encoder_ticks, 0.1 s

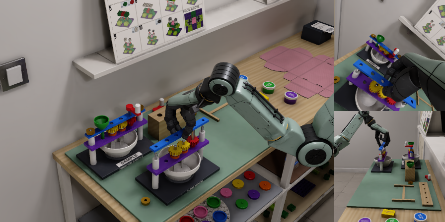R joints -28 17 117 -26 -104 31, 581 187 192, 0 0 -100, 96 -27 0, 17, tips 20 37 149, 31 73 150, 8 73 150, -13 52 67. Torso joints 724. Base. Camera 115 1134 1000, 39 -72 -57, -87 -49 3
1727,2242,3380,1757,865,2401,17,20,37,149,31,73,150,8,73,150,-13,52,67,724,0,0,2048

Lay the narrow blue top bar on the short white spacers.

1727,2236,3378,1758,873,2406,2,21,55,144,30,65,147,7,64,146,-13,52,68,724,0,0,2048
